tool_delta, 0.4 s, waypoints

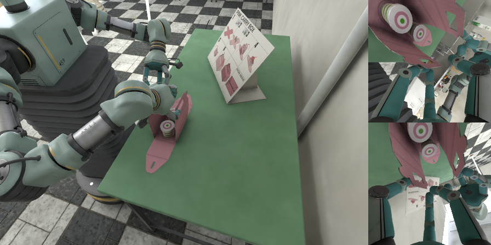R -68 436 479, 26 64 72, -38 -62 69, 29, tips 0 -51 147, 8 4 147, -8 4 147. L -135 461 550, -9 60 -79, 77 -46 -44, 29, tips 0 51 147, 7 -4 147, -8 -4 147. Base. Camera 1438, -4 76 64, 100 6 0

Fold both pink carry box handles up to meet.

R539516497499500471498t500502501i500500500m500500500 L516535512499501499499t500500500i499501500m501500500 B500500500
